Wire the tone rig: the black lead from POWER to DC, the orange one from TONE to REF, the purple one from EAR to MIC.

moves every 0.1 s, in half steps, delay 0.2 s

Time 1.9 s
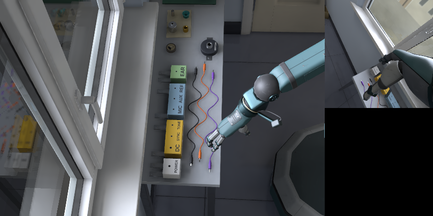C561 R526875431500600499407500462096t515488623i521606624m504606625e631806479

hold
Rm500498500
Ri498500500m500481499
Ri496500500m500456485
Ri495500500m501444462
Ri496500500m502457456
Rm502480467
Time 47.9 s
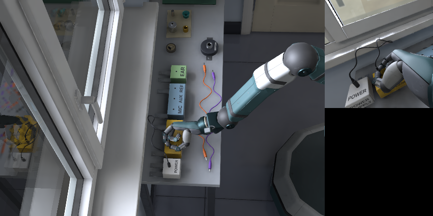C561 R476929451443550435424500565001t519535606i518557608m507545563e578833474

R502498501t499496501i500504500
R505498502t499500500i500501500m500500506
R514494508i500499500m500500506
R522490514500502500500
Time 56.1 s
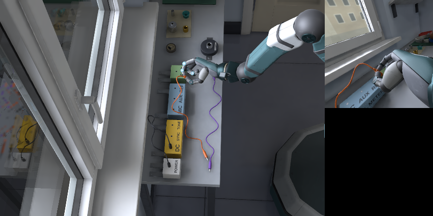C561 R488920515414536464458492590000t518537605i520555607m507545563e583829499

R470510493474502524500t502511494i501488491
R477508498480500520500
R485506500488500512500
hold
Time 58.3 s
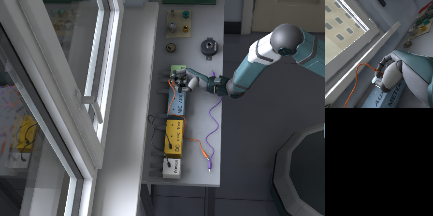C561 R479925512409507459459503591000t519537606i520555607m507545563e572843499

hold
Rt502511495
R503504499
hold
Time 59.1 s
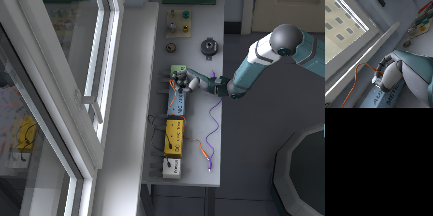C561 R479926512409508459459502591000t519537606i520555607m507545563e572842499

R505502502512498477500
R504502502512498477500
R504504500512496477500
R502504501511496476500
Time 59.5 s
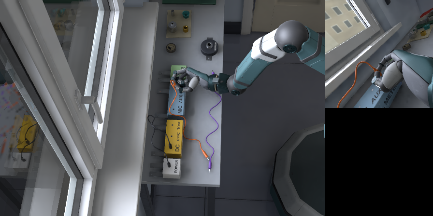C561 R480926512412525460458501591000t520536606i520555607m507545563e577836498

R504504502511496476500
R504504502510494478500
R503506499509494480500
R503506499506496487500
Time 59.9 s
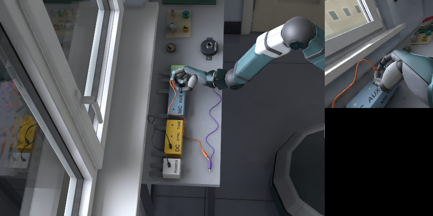C561 R480927512419543460456500590000t520536606i520556607m507545563e581832498

hold
hold
hold
hold
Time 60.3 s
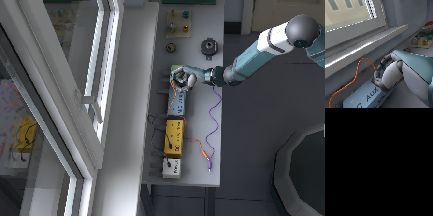C561 R481928512423550460454500589000t521536606i520556607m507545563e582830497

hold
hold
R504508502t501514492i502485489
R504512502t501518490i503482486
R504518502t501518489i503481486
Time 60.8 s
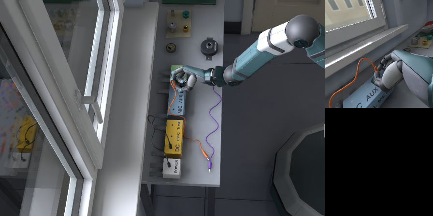C561 R481928512423550460454500589000t521536606i520556607m507545563e582830497

R504520500
R504520500
R503516497
R503514497t497519486i504482488
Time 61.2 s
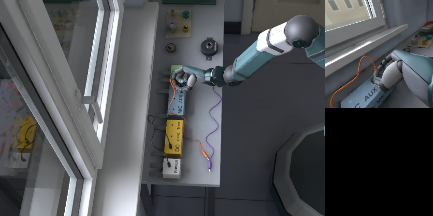C561 R481929513423550460454499589000t523537606i519556607m507545563e581831498

R503514497499500497500
hold
hold
R503510499t498510494i502490495
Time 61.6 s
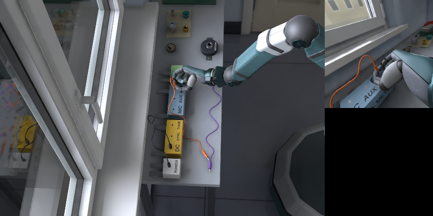C561 R481929513423550460454499589000t523537606i519556607m507545563e581831498

R501506498t500499500i500499500
R499502497t500498500i500502500
R498500499t500496500i499504500
Rt499494502i499506500m500499503
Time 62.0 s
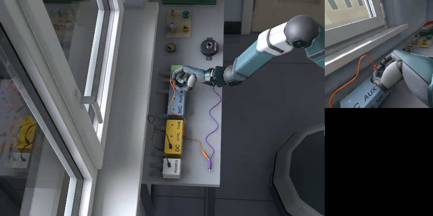C561 R481929513423550460454500589000t524536606i519557607m507545563e581831498

Rt496493502i499506501m500499506
R498496499t495497500
R497494497m500500506
R495494496m499500506
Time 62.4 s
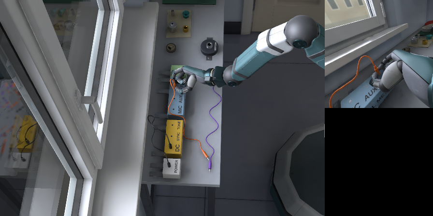C561 R480929513423550460454500589009t520529608i518563608m507544568e581831498

Rt499501499
R498498499
Rt499500500
hold
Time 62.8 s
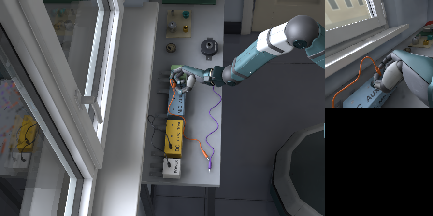C561 R480928512423550460454500589008t518530606i518564608m506543573e582831497

R500500500500500500500
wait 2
Rt500505500i500495500m500500501
hold
Ri500495500
Ri501495500
Ri501495500
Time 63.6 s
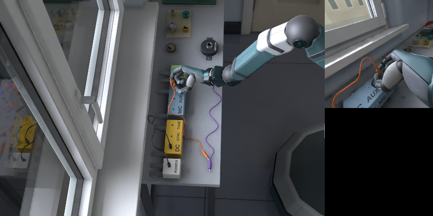C561 R480928512423550460454500589002t518534606i518560608m506543574e582831497

Rt500496500i501495500
Rt500500498i500498498
Rt501507496i501494496m500500497
Rt501513494i502490493
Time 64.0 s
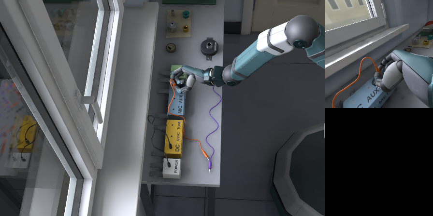C561 R480928512423550460454500589001t518533607i519556609m506543574e582831497

Rt501512494i502489493m500500497
R500500500t501512494i502487493m500500497
Rm500500497
Rm500500497
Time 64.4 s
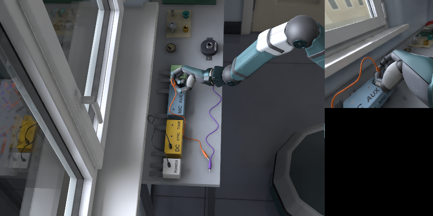C561 R480928512424550460454500589000t518536605i521554607m506543571e582831497

Rt502512494m500500497
Rm500500497
R500504500t503517490i504483487m500500497
R500508500t503519489i504482486m500500497
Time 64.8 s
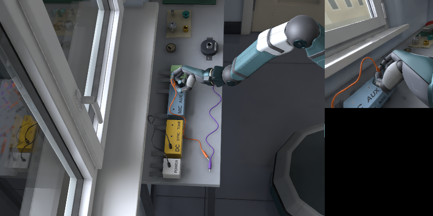C561 R480928512423550460454500589000t517536605i519554608m506544567e582831497

R501512498t503520489i505481486
R503518499i504481486m500501498
R503520499
hold
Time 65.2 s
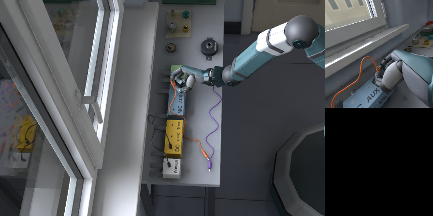C561 R479928512423550460453500589000t518537605i519554607m506544564e581831498

hold
hold
hold
hold
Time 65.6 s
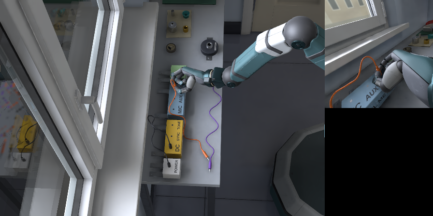C561 R480930512423550460453500589000t519537605i519554607m506545563e580832498

R500506500t501510495i502489494
R500504500t500500499i500499500
R500502500t500498500i500502500
R499500497t500496501i500504500
Rt500493501i500509500m500499503
R500500500t499492501i499509499m500500506
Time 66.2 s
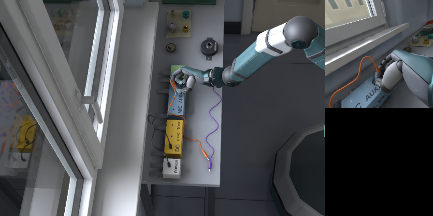C561 R480930512424550460453500589000t518535605i519556608m506545563e581832498

R502498501t499497501i499506500m500498507
R508498501i499502500m500500506
R516494503i500499500m500500505
R524490504500502500500t500501500i500499500
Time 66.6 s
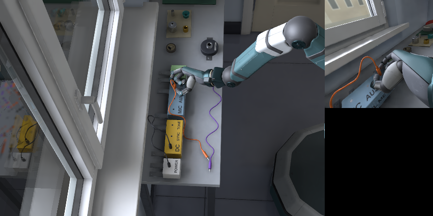C561 R480929512423550460454500589010t518528606i518565607m506543569e581831498

R538484499498502495500
R550480487497500488500m500500501
R558474469503494479500m500500501
R558472453511486476500
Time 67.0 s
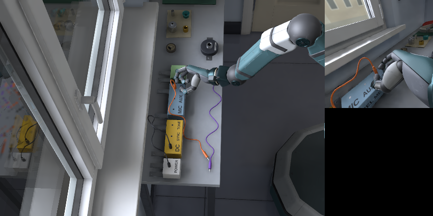C561 R487927512425552460455502589009t518530607i518564608m506544573e587825497

R545474437519476476500
R531478424528466477500
R523482418530462481500
R519484417530460483500
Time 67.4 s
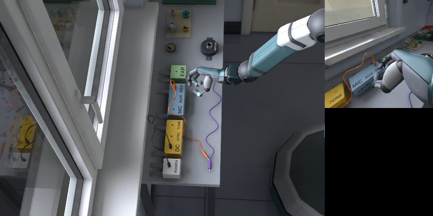C561 R498922501440568458444501583009t518530606i518564608m506543574e600816491

R518488416530460483500
R512496418530458483500
R508504418529458484500
R503512418528458486500
